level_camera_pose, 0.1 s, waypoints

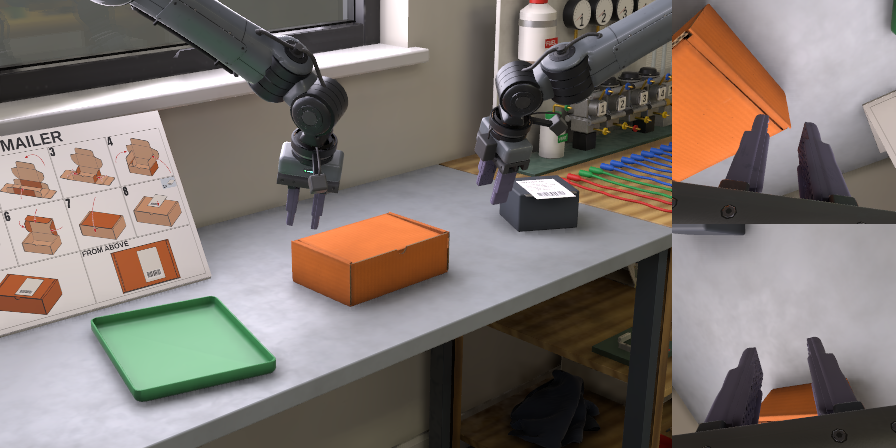R 263 528 1721, -12 91 40, 37 41 -83, 41. L -58 525 1568, -14 93 34, -99 -17 4, 28. Base. Camera 659, 0 32 95, 100 1 0
R566632680488591540537541417041 L485631642486593534401483504028 B500500500

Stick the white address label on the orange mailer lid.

R577632688487585551529552420041 L486630641485593534406476525028
